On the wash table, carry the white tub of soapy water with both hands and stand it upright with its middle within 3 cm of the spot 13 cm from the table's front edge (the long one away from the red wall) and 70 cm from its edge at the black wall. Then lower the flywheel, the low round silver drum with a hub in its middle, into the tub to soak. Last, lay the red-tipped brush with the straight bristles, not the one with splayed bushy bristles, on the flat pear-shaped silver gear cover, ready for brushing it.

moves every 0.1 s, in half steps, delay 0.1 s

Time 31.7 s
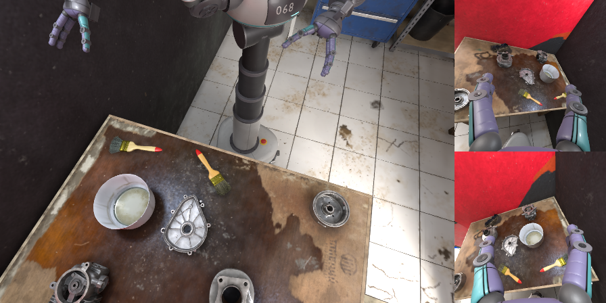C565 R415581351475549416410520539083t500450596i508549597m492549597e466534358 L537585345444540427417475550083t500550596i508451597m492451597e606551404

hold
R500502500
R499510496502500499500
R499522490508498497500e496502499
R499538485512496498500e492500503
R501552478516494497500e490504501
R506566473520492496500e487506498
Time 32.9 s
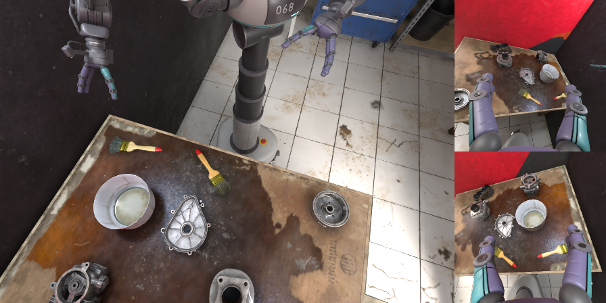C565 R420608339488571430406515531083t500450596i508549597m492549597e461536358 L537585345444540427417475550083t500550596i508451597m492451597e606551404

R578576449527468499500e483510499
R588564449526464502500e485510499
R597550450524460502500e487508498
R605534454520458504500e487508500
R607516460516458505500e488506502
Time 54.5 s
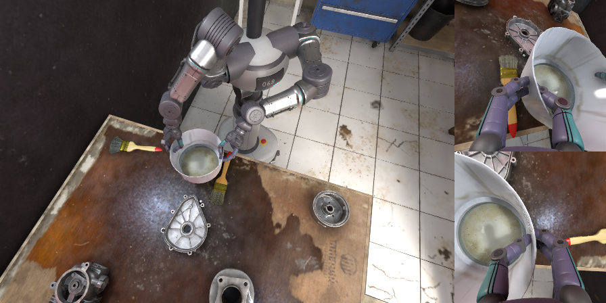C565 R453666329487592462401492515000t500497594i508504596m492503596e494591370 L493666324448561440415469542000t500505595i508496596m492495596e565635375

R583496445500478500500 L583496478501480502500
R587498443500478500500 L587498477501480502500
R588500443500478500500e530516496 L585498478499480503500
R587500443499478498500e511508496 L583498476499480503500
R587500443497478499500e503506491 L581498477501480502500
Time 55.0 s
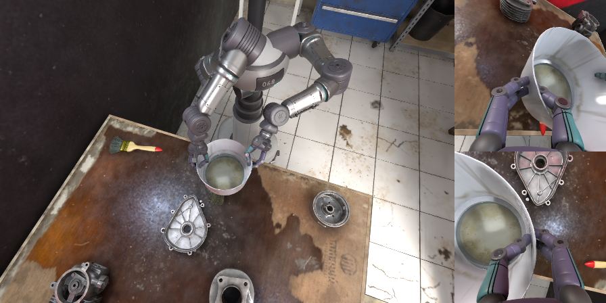C565 R478665313495592461401492494000t500497594i508504596m492503596e507596369 L519665317463560429408469522000t500505595i508496596m492495596e582633379

R588500443498478501500e501508485 L581498477501480502500
R585502446500478500500e501512478 L576500476499482503500
R575508454500480500500e502518474 L567506480499484503500
R559516463499486498500e502518474 L552516485501488502500
R545524472499490498500e504520473 L539524489501492502500
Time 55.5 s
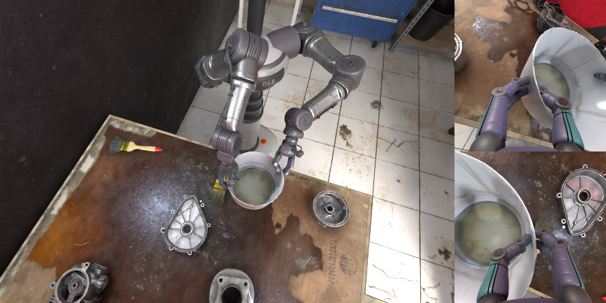C565 R499666300502592460403492475000t500497594i508504596m492503596e508599365 L538666311476560424405468505000t500505595i508496596m492495596e589634381

R528532482500492500500 L523530492498496501500
R514536491 L509534497498498501500
R505534496 L502532499
R500526500 L498526501
R499518503 L499516503
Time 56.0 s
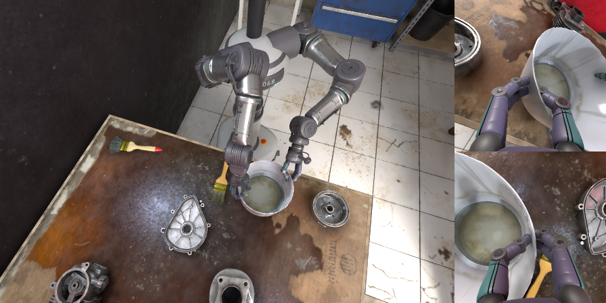C565 R506675295505592460405492470000t500497594i508504596m492503596e508604358 L545675309481561423405469499000t500505595i508496596m492495596e591640382

R500510500t500523483i500476480m500477483 L499508503t500474478i500522485m500524483
R500504500t500509496i500490495m500491496 L499504503t500489494i500508496m500509495
R500502500t500499500i500500501m500501500 L498502501t500501500i500499500m500499500
Ri500501500
R500500500t500499499 L501500502t500501500m500499500
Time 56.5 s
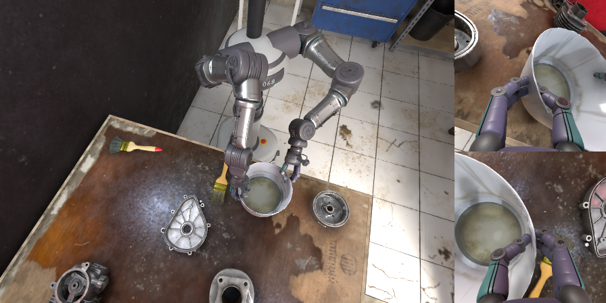C565 R506677295505592460405492470000t500495595i508505597m492505597e508605357 L545677309480560423405469500001t500506596i508494596m492494596e591641381

Ri500500498m500500499 Li500500499m500499500
Rt500498499i500502499m500502499 Lt500502500i500498500m500497500
Rt500493501i500507500m500508500 Lt500507500i500493500m500492500
Rt500486501i500511500m500511500 Lt500513500i500489500m500490500
Rt500486502i500513501m500513501 Lt500512500i500488500m500489500
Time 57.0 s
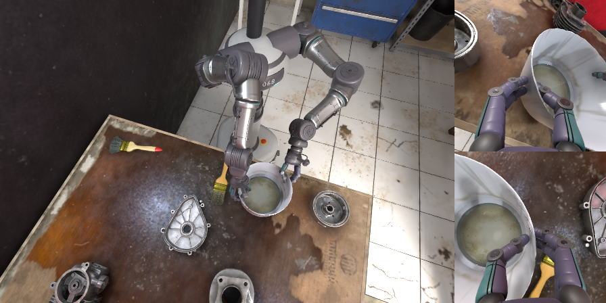C565 R506677295505592460405492470004t500493594i508508596m492507596e508605357 L545677309479560423405468500006t500509596i508492596m492491596e591641382

Rt500490501
hold
Ri500502500
R500496500 L498494501
R500488500 L498486501
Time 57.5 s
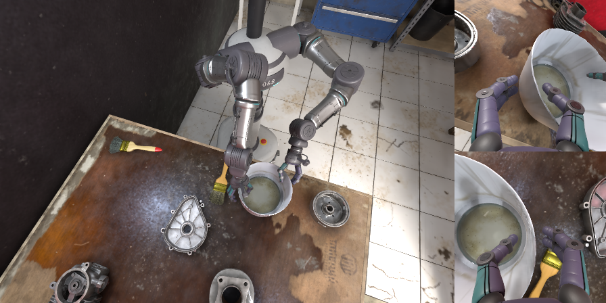C565 R506677295505592460405492470030t500479596i508520597m492520597e508605357 L545677309479560423405468500029t500521596i508480596m492480597e591641382

R501472502 L501474502
R504454501 L505456503e503478503
R515448501497496499500t500497500i500503500m500503500 L513442506504498499500t500504500i500496500m500496500e507468508
R532448500497492497500t500496500i500505500m500505500e499484523 L528440514509496497500t500507500i500493500m500493500e516460516
R554460499494490496500t500496500e499488517 L547448526513494494500t500510500i500490500m500490500
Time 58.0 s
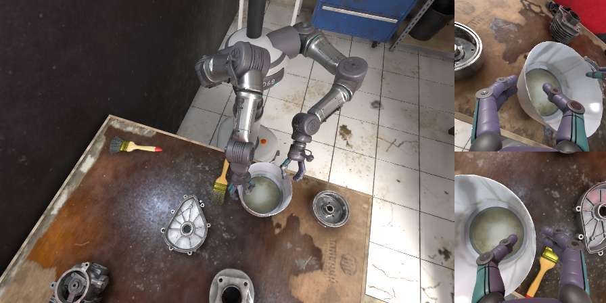C565 R508668296506591460405492469030t500479596i508520597m492520597e509602362 L546668310480561423405468499031t500521596i508479596m492479597e592635383

R582476498492486494500e501494510 L567460537518490490500t500512500i500488500m500488500
R599488498491480492500e507502502 L582470542521486489500
R605496498490478491500e511510496 L592476547525486487500i500494500
R607500498490480491500e516516492 L597478550525486487500
R609500497490480491500e520522489 L595478550526486489500
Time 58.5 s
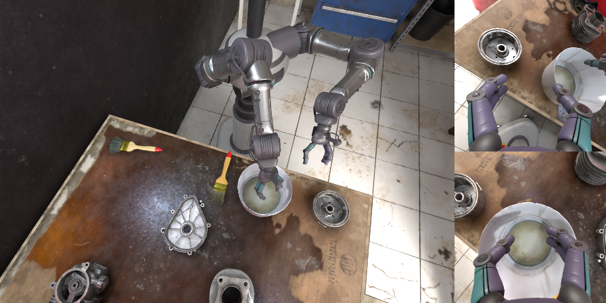C565 R530662295518588455411495455038t500475596i508525597m492525597e510602364 L565658320493575434403479485057t500535596i508466597m492466597e601626392

R607506498490478491500e520530485 L592480549528486489500
R603516499490480491500e525540481 L592480547528486489500
R599530498490482491500e526548477 L587480545525486492500
R590546497492482490500 L577482542521486495500
R577556497493484492500 L561486532519490494500
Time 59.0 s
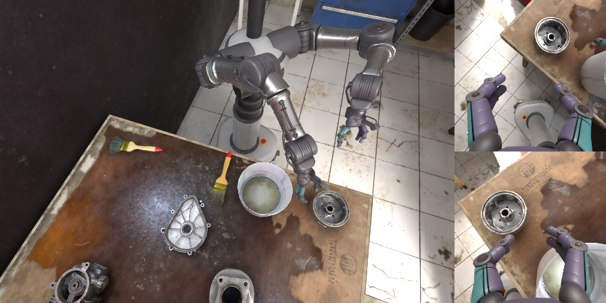C565 R560666295534581452420498440039t500475596i508525597m492525597e517612359 L591653334509589455405494469058t500535596i508465597m492466597e609622403

R565560497496488493500 L541492520513494496500
R550550498496490495500 L523494511506496498500
R532532500497492497500
R517518501
L498500501
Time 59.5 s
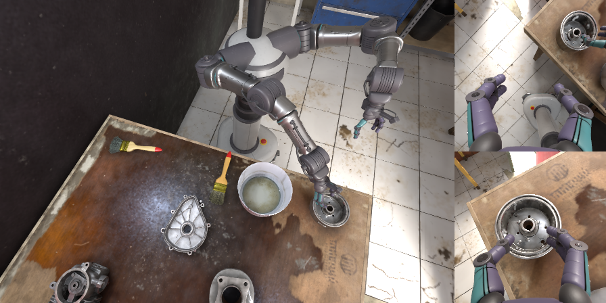C565 R576679294544577454428499431039t500475596i508525597m492525597e523628354 L601650339513593465407500463058t500535596i508465597m492466597e610621407

R500500500499500498500
hold
hold
hold
R500504500
R503510497
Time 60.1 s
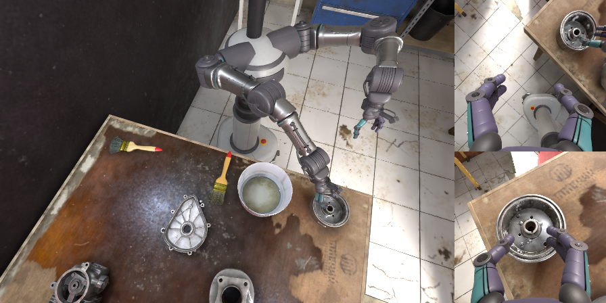C565 R577680294545576453428500431039t500475596i508525597m492525597e523629354 L601651339514593465407500463058t500535596i508465597m492466597e610621407

R504518494
R506524494
R508528493
R506526494501500502500
R498518501504500505500
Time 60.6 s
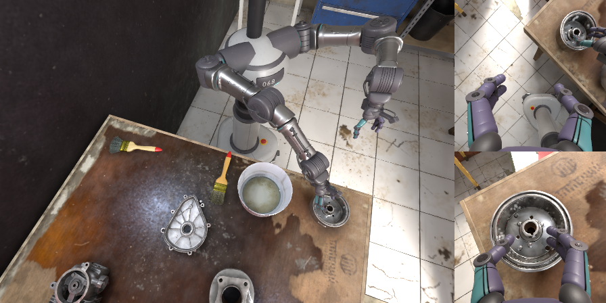C565 R578686293545576454428500431039t500475596i508525597m492525597e524637353 L601651339514593465407500463058t500535596i508465597m492466597e610621407

R492510509506500506500
R483504518511500509500
R475502525515500512500
R470502529515502514500m500503500
R468502532518502515500m500504500e492464503
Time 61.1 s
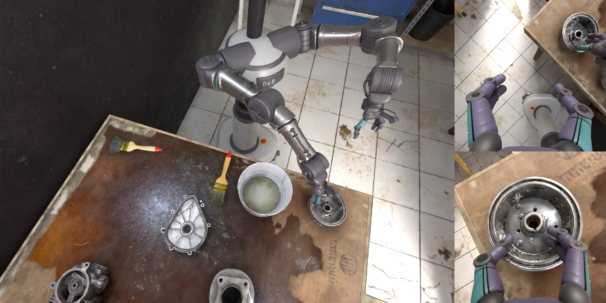C565 R575688296539583460428500430037t500475596i508525597m492522597e524635353 L601651339514593465407500463058t500535596i508465597m492466597e611621407

R468502532518500517500e489470497
R470502531516500516500t500498500m500505500e489472499
R471502533516500516500t500497500e492474501
R472502530515500514500t500496500m500506500e491478499
R478504522512500511500t500495500m500506500e493486498
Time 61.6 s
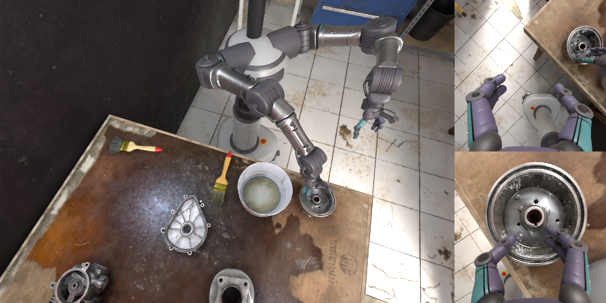C565 R567689304525593474428499431035t500477596i508525597m492522597e521626353 L601650339514593465407500463058t500535596i508465597m492466597e611621407

R486504515509500508500m500506500e494496496
R496504506506500504500t500494500m500507500e499506496
R505504496
R513504489t500493500m500508500
R516502484
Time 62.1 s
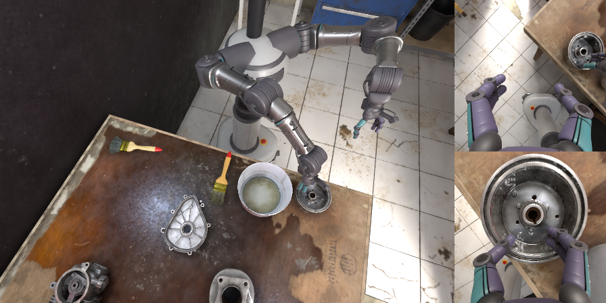C565 R565689306520596479428500431038t500475596i508525597m492524596e521627353 L601651339514593465407500463058t500535596i508465597m492466597e610621407

R512500485t500500501m500501500
R508498491t500503500m500497500
R505498496m500495500
hold
R500500500
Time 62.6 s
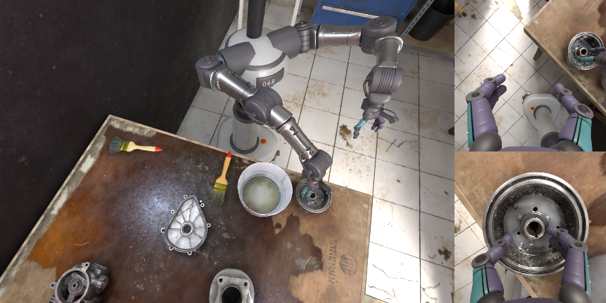C565 R568689303520596479428500431042t500473596i508525597m492527597e522635351 L601651339514593465407500463058t500535596i508465597m492466597e610621407

hold
hold
R499500498
R501502496
R502504493499500498500
R501506491t500502500i500498500m500498500
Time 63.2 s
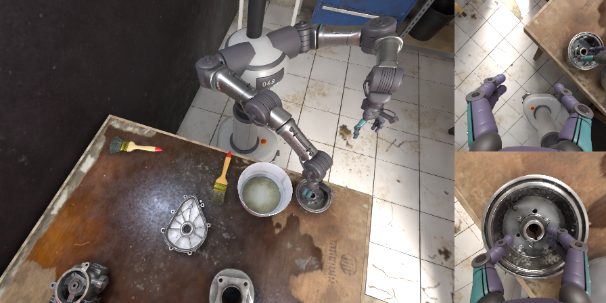C565 R568690302521595479428500431040t500474596i508525597m492525597e522637351 L601651339514593465407500463058t500535596i508465597m492466597e610621407

R499508492t500501500i500499500m500499500
R500508494497500499500t500511498i500491499m500492499
R501504496t500501500i500499500m500499500
Rt500505500i500496500m500496500
R500502500t500498501i500502500m500501500
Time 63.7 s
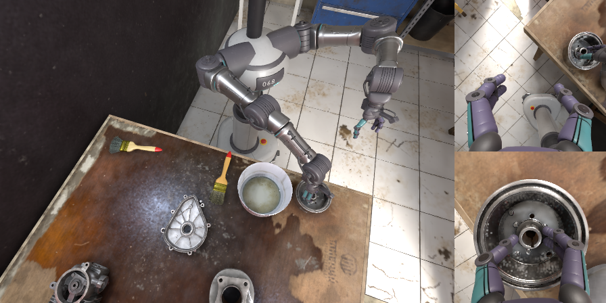C565 R568691300521595478428500431030t500479595i508520597m492521596e522640350 L601651339514593465407500463058t500535596i508465597m492466597e610621407

Rm500501500
Rt500502500i500497500m500497500
Rt500504500i500495500m500496500
hold
Rt500504500i500495500m500496500
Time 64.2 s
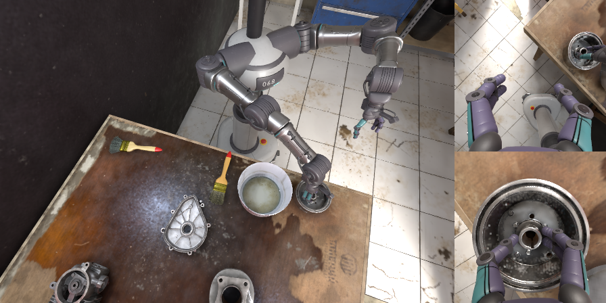C565 R568692300521595478428500431026t500481596i508518597m492519596e522641350 L601651339514593465407500463058t500535596i508465597m492466597e610621407

Rt500499500i500495500m500496500
Ri500499500m500496500
Rt500516494i500488496m500489497
Rt500530483i500477489m500478490
Rt500537471i500469481m500470482
Rm500470482
Ri500469481m500470482
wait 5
R498494501
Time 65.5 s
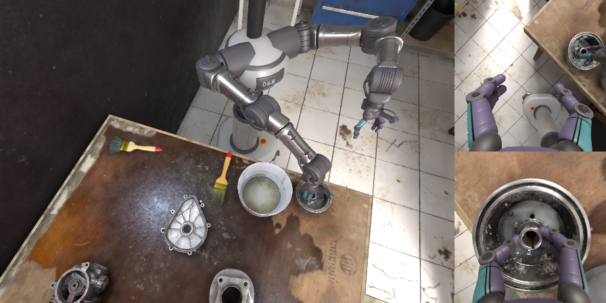C565 R569692300521595477428500431019t500484595i508515596m492515596e522641350 L601651339514593465407500463058t500535596i508465597m492466597e610621407

R498488501
R500470500
R502450499
R500430500
R499408503
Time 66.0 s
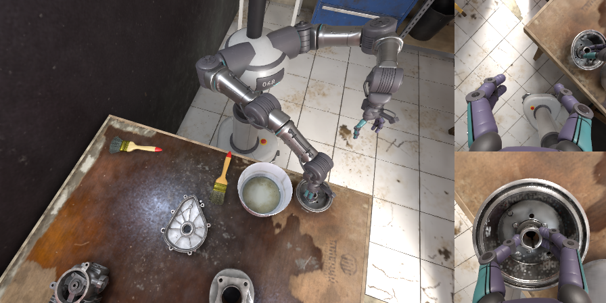C565 R569687300521595478428500431019t500484595i508515596m492515596e522638350 L601651339514593465407500463058t500535596i508465597m492466597e610621407

R497398503
R492404503e499500496
R482426502500502500500e492466501
R471448501e482424508
R465458503500504500500
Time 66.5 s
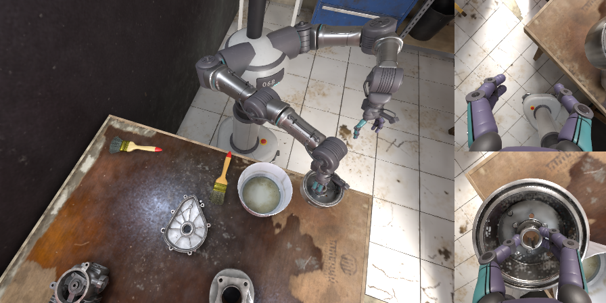C565 R567665300521595478428500431019t500484595i508515596m492515596e520630351 L601651339513593465407500463058t500535596i508465597m492466597e610621407

R449476505500504500500
R428486505500506500500t500534473i500468479
R413488506500508500500
R408490508500508500500
R405494507500508500500
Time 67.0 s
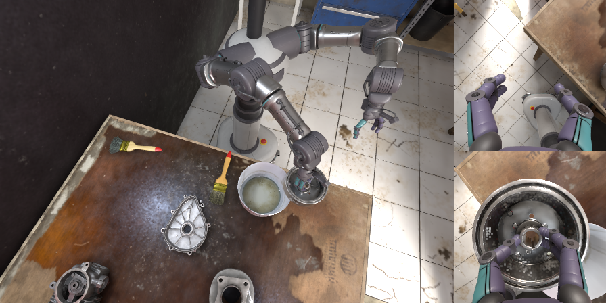C565 R551660301520595477424500435019t500485595i508515596m492515596e510609355 L601651339514593465407500463058t500535596i508465597m492466597e610621407

R405496507500510500500
R420498506500508500500
R436500505500506500500
R459502503
R480502503
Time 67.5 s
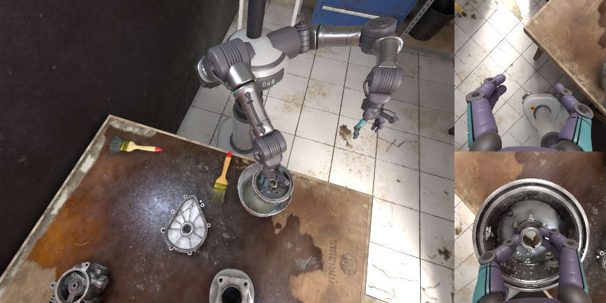C565 R528661302519595476420501441019t500484595i508515596m492515596e496599358 L601651339514593465407500463058t500535596i508465597m492466597e610621407

R492498503
hold
hold
hold
hold
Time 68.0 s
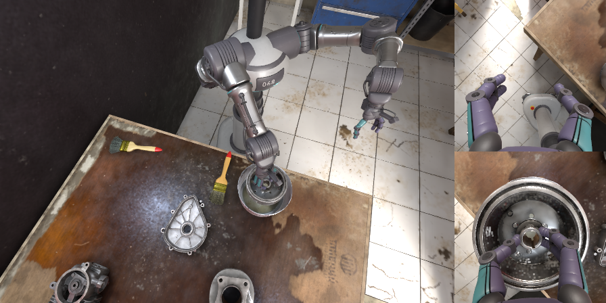C565 R525662302518595476419500441019t500484595i508515596m492515596e495598358 L601651339514593465407500463058t500535596i508465597m492466597e610621407

hold
hold
R499492503
hold
R499492503
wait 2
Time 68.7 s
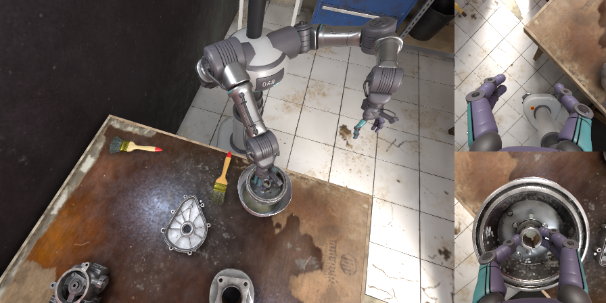C565 R525662302518595476419500441019t500484595i508515596m492515596e495598358 L601651339514593465407500463058t500535596i508465597m492466597e610621407

R501500502
R501510502
R499526504
R499540504
R499552503
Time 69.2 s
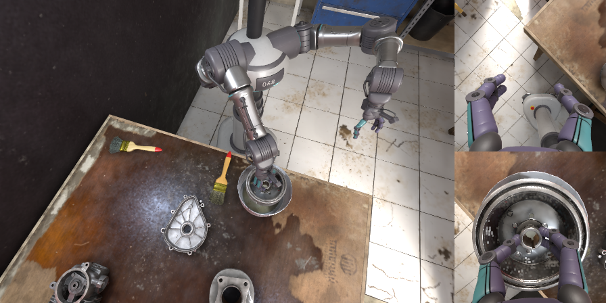C565 R525667302518595476419500441019t500484595i508515596m492515596e495599357 L601651339514593465407500463058t500535596i508465597m492466597e610621407

R501560502
R501560502
R499556503
R499544503498500501500
R501534502
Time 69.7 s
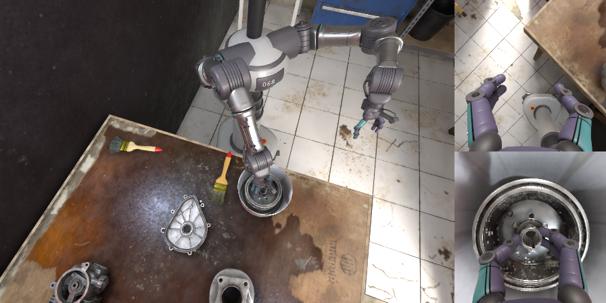C565 R525684302518595476419500441019t500484595i508515596m492515596e498606351 L601651339514593465407500463058t500535596i508465597m492466597e610621407

R501524502
R499514503
R499504503
R499504503t500528483i500474486m500475487
R500502500t500511496i500490497m500491497
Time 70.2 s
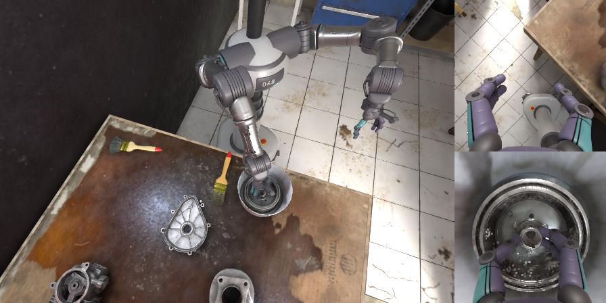C565 R525690302518595475419500441019t500484595i508515596m492515596e500610348 L601651339514593465407500463058t500535596i508465597m492466597e610621407

R500500500t500499500i500501500m500500501
Rm500501500
Ri500501500
Rt500500499m500501500
Rt500498500i500502500m500503500
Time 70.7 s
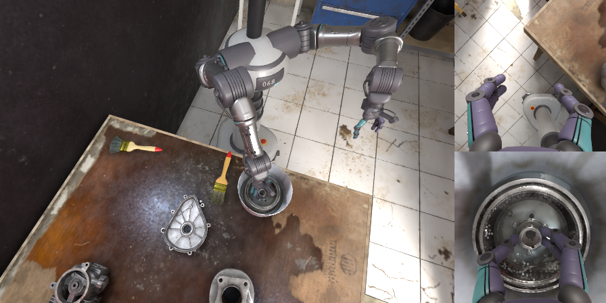C565 R525691302518595475419500441024t500482595i508517597m492517596e500611348 L601651339514593465407500463058t500535596i508465597m492466597e610621407

Rt500493500i500508500m500507500
Rt500491501i500510500m500508500
Rt500494501i500507500m500506500
Ri500503500m500503500
R500494500
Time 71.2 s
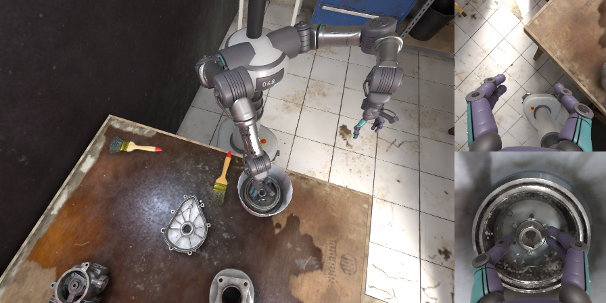C565 R525691302518595475419500441040t500474596i508525597m492525597e500611348 L601651339514593465407500463058t500535596i508465597m492466597e610621407

R498482501
R499462503
R501438502
R500422500500502500500e482462527
R498412501e480462530
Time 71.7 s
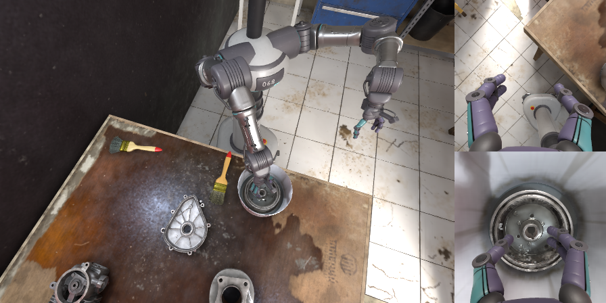C565 R525678302518595475419500441040t500474596i508525597m492525597e497604353 L601651339514593465407500463058t500535596i508465597m492466597e610621407

R490416501500506500500t500497500i500504500m500504500
R477430506500516500500t500493500i500507500m500507500
R458454508500528500500t500491500i500509500m500509500
R441476512498540501500
R432490512497548499500
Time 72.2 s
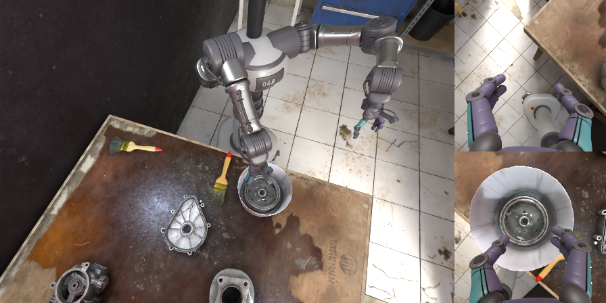C565 R518663304514595472411500455053t500467596i508532597m492532597e494597360 L601651339514593465407500463058t500535596i508465597m492466597e610621407

R429496513497552499500
R427502514498552501500
R429504513498550501500
R436518511498546501500
R446542510498538501500
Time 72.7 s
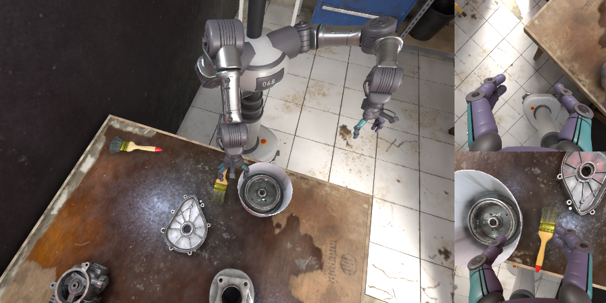C565 R499663307499594466400500502058t500465596i508534597m492534597e494592368 L601651339514593465407500463058t500535596i508465597m492466597e610621407

R458562508498528501500
R470578506500520500500
R482572502500512500500
R490550501500508500500
R494528502
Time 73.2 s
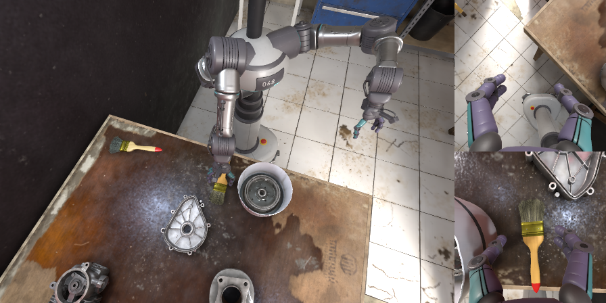C565 R489681308492594467403500524058t500465596i508534597m492534597e496598358 L601651339514593465407500463058t500535596i508465597m492466597e610621407

hold
hold
hold
hold
hold
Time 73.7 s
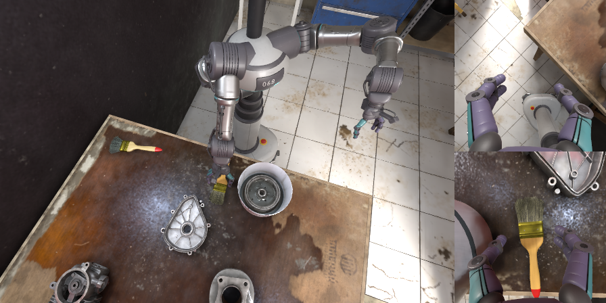C565 R489683308492594467403500524058t500465596i508534597m492534597e496599358 L601651339514593465407500463058t500535596i508465597m492466597e610621407

R500506500
R500512500
R502522499
R502532499
R500538500
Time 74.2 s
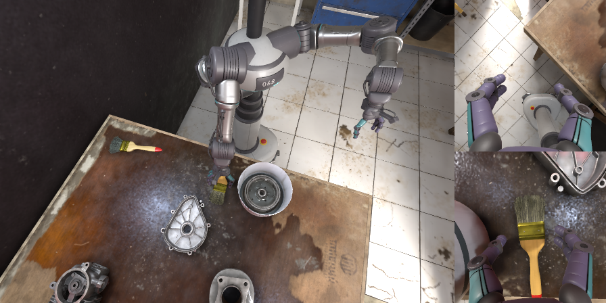C565 R489687308492594467403500524058t500465596i508534597m492534597e496602354 L601651339514593465407500463058t500535596i508465597m492466597e610621407

R500538500t500503500i500499500m500498500
R500530500t500502500i500499500m500499500
R500522500t500512500i500493500m500492500
R500512500t500501500i500499500m500498500
R500504500t500502500i500497500m500497500
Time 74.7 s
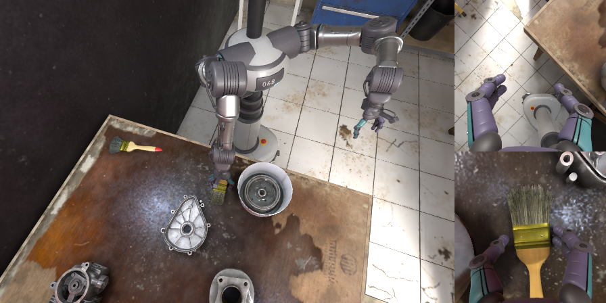C565 R489695308492594467403500524048t500472596i508531597m492530597e496606350 L601651339514593465407500463058t500535596i508465597m492466597e610621407

R500502500t500499500i500496500m500496500
Rt500501500m500495500
Rt500502500i500495500m500495500
Rt500503500i500495500m500495500
Rt500504500m500499500
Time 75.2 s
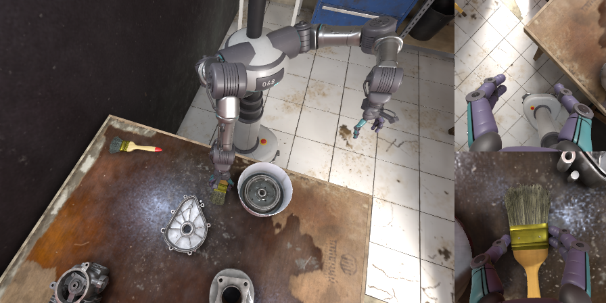C565 R489695308492594467403500524045t500471596i508527597m492527597e496607350 L601651339514593465407500463058t500535596i508465597m492466597e610621407

Rt500508499i500493499m500493499
Rt500526492i500481495m500480495
Rt500538481i500469488m500468488
Rt500539479i500469487m500468487
Rt500536483i500470489m500469489
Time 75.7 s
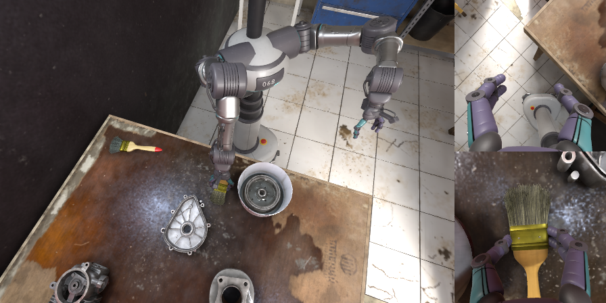C565 R489695308492594467403500524040t500474595i508524596m492525596e496607350 L601651339514593465407500463058t500535596i508465597m492466597e610621407

Rt500530488i500475492m500474492
R501492502t500526491i500478494m500477494
R501480502t500524493i500479495m500479495
R498464501t500523494i500480495
R495450497t500521494i500481495m500480495
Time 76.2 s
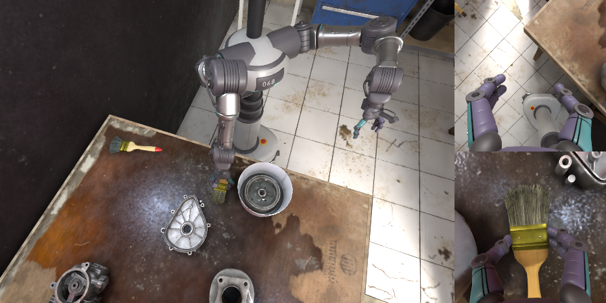C565 R489692308492594467403500524040t500474595i508525597m492525597e496605351 L601651339514593465407500463058t500535596i508465597m492466597e610621407

R489448485500498500500t500521495i500482496
R480454471m500481496
R466468450500498500500
R454482433500498500500t500522494
R446494421500496500500e448532458
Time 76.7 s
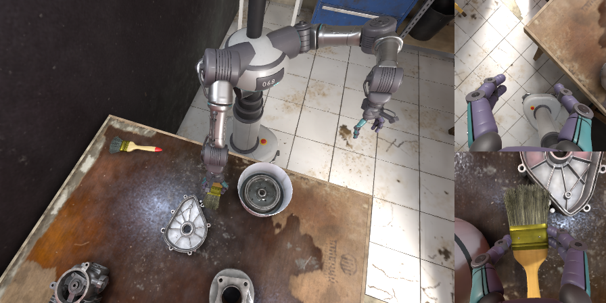C565 R484681300492594467403500523041t500473596i508524597m492525597e492601354 L601651339514593465407500463058t500535596i508465597m492466597e610621407

R442498416
R440500417498496501500
R442500416
R447502423
R455506435500498500500
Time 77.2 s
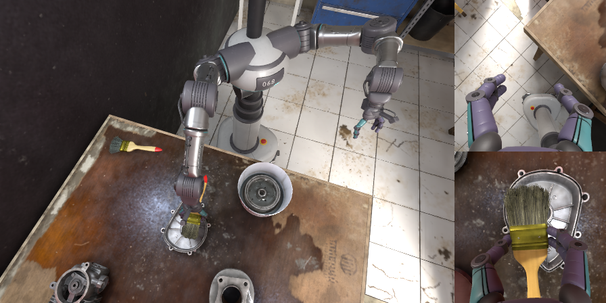C565 R468681277493594467402500520041t500473596i508524597m492525597e479614342 L601651339514593465407500463058t500535596i508465597m492466597e610621407

R470514455
R482522472497498499500
R491526486
R497526497
R502516499
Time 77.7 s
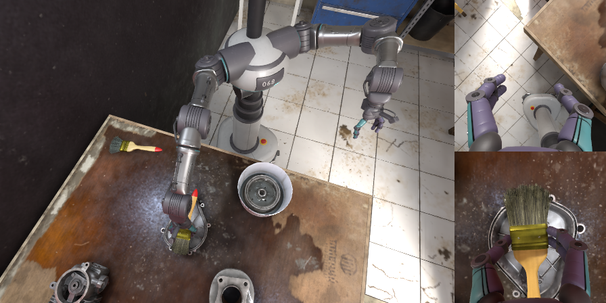C565 R462687268494594466402500518041t500473596i508524597m492525597e474631335 L601651339514593465407500463058t500535596i508465597m492466597e610621407

R502508499t500517496i500486497m500486497
R500504500t500506499i500495499m500495499
R500504500t500499500i500501500m500501500
hold
Ri500501500m500501500
